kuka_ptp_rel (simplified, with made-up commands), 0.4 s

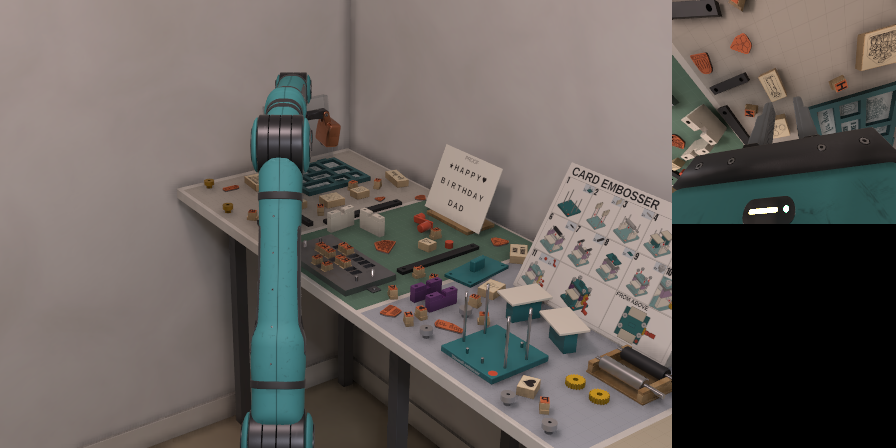R joints -34 23 78 0 80 62, 743 453 892, 0 -1 -100, 47 88 -1, 27. Camera -1311 -1061 1904, 75 51 -41, 56 -83 0

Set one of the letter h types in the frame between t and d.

PTP_REL {A1 -1.38, A2 6.97, A3 -9.43, A4 -0.32, A5 2.17, A6 -8.26}
